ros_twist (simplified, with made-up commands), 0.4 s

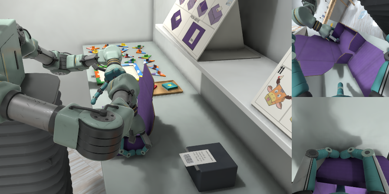R 469 -116 765, 14 -2 -99, -84 52 -13, 9, tips 0 -11 132, 9 3 129, -13 9 131. L 428 144 860, 2 -94 -34, -87 15 -47, 142, tips 0 109 127, 94 -55 129, -94 -54 130. Base. Camera 381 -949 1386, 13 89 -44, 99 -14 1

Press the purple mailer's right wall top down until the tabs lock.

right_twist: {linear: {x: 0.000, y: 0.000, z: 0.000}, angular: {x: 0.00, y: 0.00, z: 0.00}}
right_gripper: {position: 0.000}
right_thumb: {thumb_x: 0.000, thumb_y: 0.000, thumb_z: 0.000}
right_index: {index_x: 0.000, index_y: 0.000, index_z: 0.000}
right_middle: {middle_x: 0.000, middle_y: 0.000, middle_z: 0.000}
left_twist: {linear: {x: 0.001, y: -0.092, z: -0.055}, angular: {x: 0.00, y: 0.00, z: 0.00}}
left_gripper: {position: 0.142}
left_thumb: {thumb_x: 0.000, thumb_y: 0.000, thumb_z: 0.000}
left_index: {index_x: 0.000, index_y: 0.000, index_z: 0.000}
left_middle: {middle_x: 0.000, middle_y: 0.000, middle_z: 0.000}
cmd_vel: {linear: {x: 0.000, y: 0.000}, angular: {z: 0.000}}
